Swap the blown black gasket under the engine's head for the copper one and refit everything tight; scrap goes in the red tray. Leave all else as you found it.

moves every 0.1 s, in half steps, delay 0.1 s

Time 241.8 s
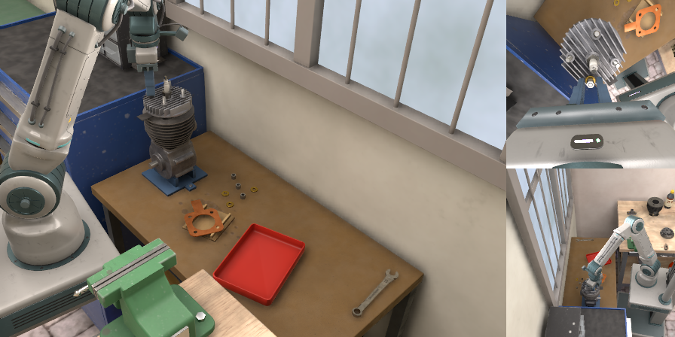C538 R438671545500600500505500400022e433578464

R500500500498618499500e461488511
R500500500497618501500
R502500501499618502500
R500500500500616500500
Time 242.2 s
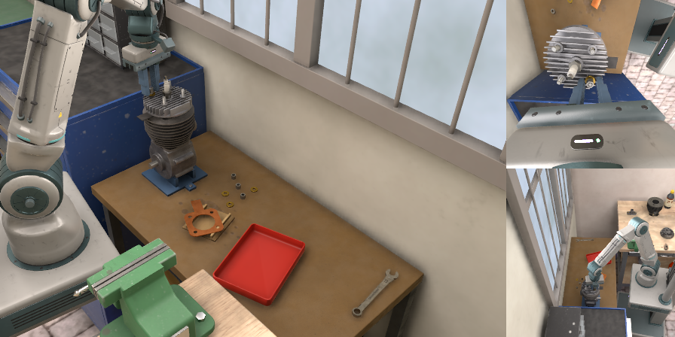C538 R438671545500600499429499429022e425576466

R498500499500608500500e479494505
R500500500500572500500
hold
hold
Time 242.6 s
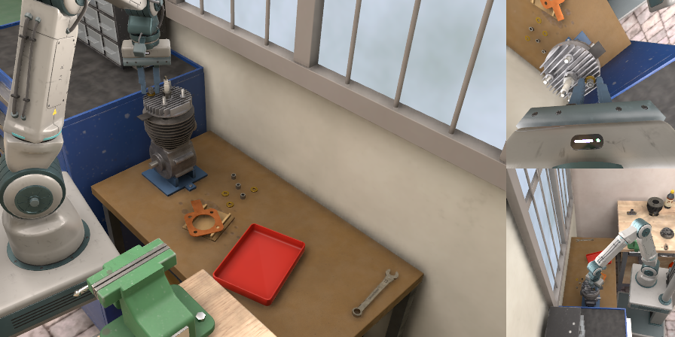C538 R438671545500600500400500492022e420574468

R500500500500500500478
hold
hold
hold
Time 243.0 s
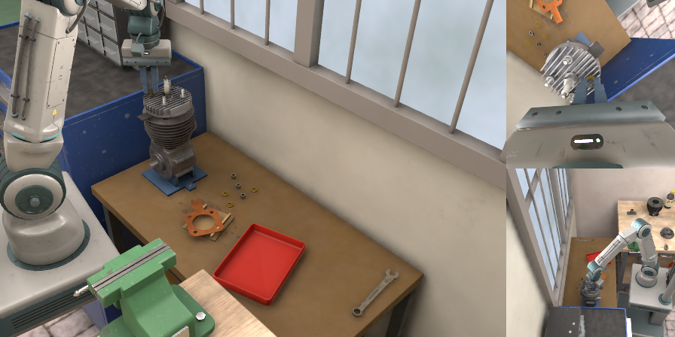C538 R438671545500600500400500495012e420574468

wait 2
R500500500500454500500
R500500500500406500500
R500500500500384500500e527508491
R500500500501382498500
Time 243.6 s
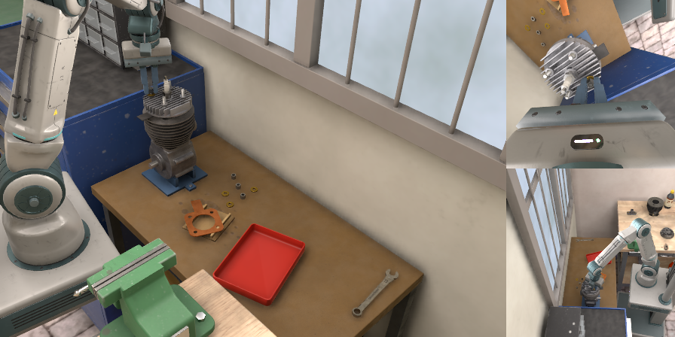C538 R438671545500600500403500475012e422575467

R501500498503382499500e535510488
R501500498502382501500
R501500498500384500500
R501498498500382500500e547518490
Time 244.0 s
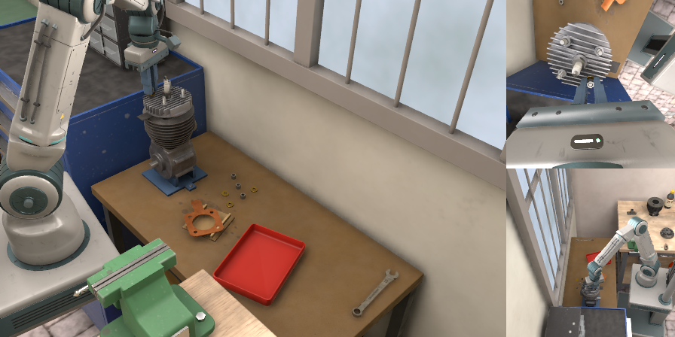C538 R438671545500600500463500407012e429577465

R501498498500382500500
R501498498502382501500e561528487
R499498497502384501500
R499498497502382501500e566538491
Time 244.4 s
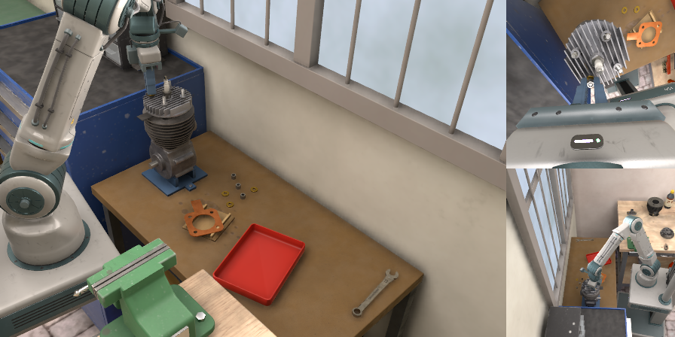C538 R438671545500600499534499406012e439581463

R499498497502382501500
R499498497502382501500e566546496
R499498497502384501500
R499498497502382501500e564554501
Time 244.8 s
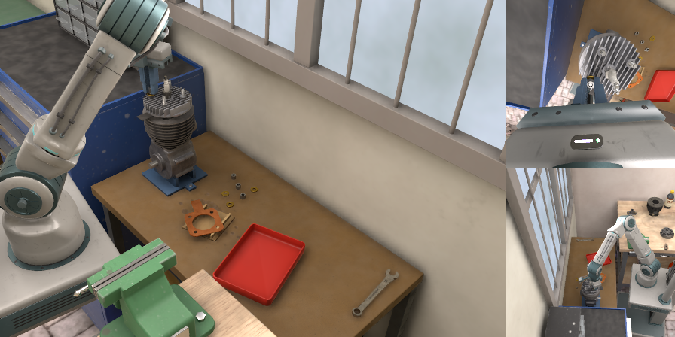C538 R438671546501600500596499471012e452589462

R499498497502382501500
R499498497499382502500e558560505
R499496497499382502500
R500496496502382501500e549562511
